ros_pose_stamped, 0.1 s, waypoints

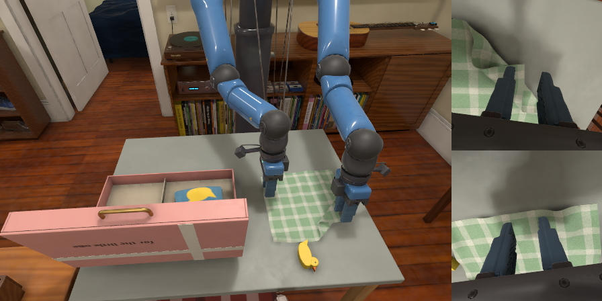R 581 -45 49, 11 0 -99, -99 1 -11, 30. L 677 148 41, 17 0 -99, 99 0 17, 30. Base. Camera 1067 -193 662, -74 3 -68, 6 100 -2
right_pose: {position: {x: 0.5814, y: -0.0449, z: 0.0494}, orientation: {x: -0.702, y: 0.710, z: -0.038, w: 0.037}}
right_gripper: {position: 0.0296}
left_pose: {position: {x: 0.6769, y: 0.1476, z: 0.0414}, orientation: {x: 0.704, y: 0.705, z: 0.061, w: 0.059}}
left_gripper: {position: 0.0296}
base: {forward: 0.0000, left: 0.0000, turn_left: 0.000}

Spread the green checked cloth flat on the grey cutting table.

right_pose: {position: {x: 0.5462, y: -0.0287, z: 0.0309}, orientation: {x: -0.701, y: 0.709, z: -0.057, w: 0.058}}
left_pose: {position: {x: 0.6860, y: 0.1497, z: 0.0357}, orientation: {x: 0.704, y: 0.699, z: 0.087, w: 0.087}}
base: {forward: 0.0000, left: 0.0005, turn_left: 0.000}
